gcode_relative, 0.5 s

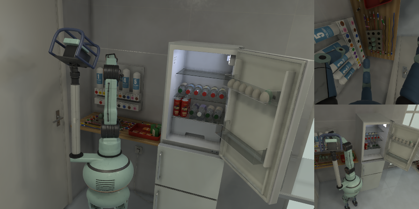R 500 26 469, 51 -8 -86, -38 87 -31, 100, tips 0 -55 147, 97 56 127, -7 4 147. Base. Camera -1445 -181 925, 95 -8 -31, -6 -100 7

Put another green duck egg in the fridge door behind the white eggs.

G91 G1 X62.5 Y21.1 Z-99.7 A0.5 B3.4 C0.5 S100.9
